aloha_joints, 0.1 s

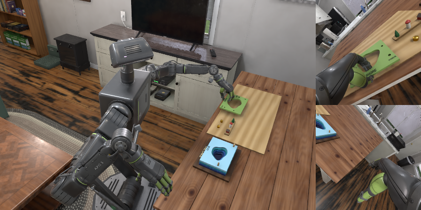R joints -32 68 80 133 90 -101 22, 302 -418 1086, -1 -1 -100, 100 0 -1, 96, tips 15 -12 123, 21 106 124, 4 106 125, -13 107 122, -28 104 102. L joints 34 70 -25 74 89 -53 -27, 551 519 895, 11 -3 -99, -96 26 -12, 19, tips 16 -32 123, 24 -66 125, 7 -66 125, -10 -41 57, -21 -41 52. Torso joints 398. Base. Camera 447 -947 1829, -20 79 -58, 96 27 2
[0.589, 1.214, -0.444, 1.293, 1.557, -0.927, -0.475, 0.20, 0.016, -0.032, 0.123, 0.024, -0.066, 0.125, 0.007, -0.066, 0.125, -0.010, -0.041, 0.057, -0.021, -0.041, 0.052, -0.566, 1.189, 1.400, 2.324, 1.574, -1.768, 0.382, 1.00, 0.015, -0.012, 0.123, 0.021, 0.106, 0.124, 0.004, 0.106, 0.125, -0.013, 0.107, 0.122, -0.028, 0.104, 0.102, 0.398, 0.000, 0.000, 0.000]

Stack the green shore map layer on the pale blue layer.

[0.633, 1.257, -0.445, 1.405, 1.521, -0.981, -0.340, 0.04, 0.017, -0.046, 0.118, 0.023, -0.060, 0.124, 0.006, -0.058, 0.122, -0.010, -0.041, 0.056, -0.021, -0.041, 0.051, -0.566, 1.188, 1.400, 2.324, 1.574, -1.768, 0.381, 1.00, 0.015, -0.012, 0.123, 0.021, 0.106, 0.124, 0.004, 0.106, 0.125, -0.013, 0.107, 0.122, -0.028, 0.104, 0.102, 0.398, 0.000, 0.000, 0.000]
